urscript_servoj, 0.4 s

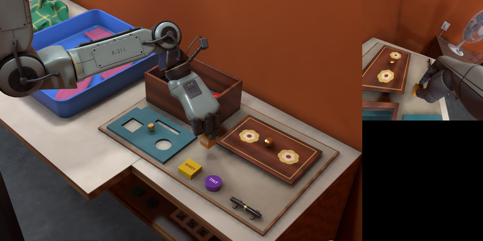R joints 1 -11 103 -37 -84 96, 432 -130 93, 17 0 -99, -4 -100 0, 4, tips 20 38 149, 21 70 151, 8 53 77, -13 50 68. Torso joints 834. Camera -92 -892 891, 39 67 -64, 86 -51 0
servoj([0.0192, -0.1988, 1.8019, -0.6508, -1.4707, 1.6672])
rq_move(245)
set_thumb([0.020, 0.038, 0.149])
set_index([0.021, 0.070, 0.151])
set_middle([0.008, 0.053, 0.077])
set_ring([-0.013, 0.050, 0.068])
set_torso([0.834])

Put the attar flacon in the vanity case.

servoj([-0.0240, -0.1805, 1.9476, -0.6544, -1.6269, 1.6018])
rq_move(255)
set_thumb([0.020, 0.049, 0.146])
set_index([0.023, 0.059, 0.147])
set_middle([0.008, 0.054, 0.076])
set_ring([-0.013, 0.052, 0.067])
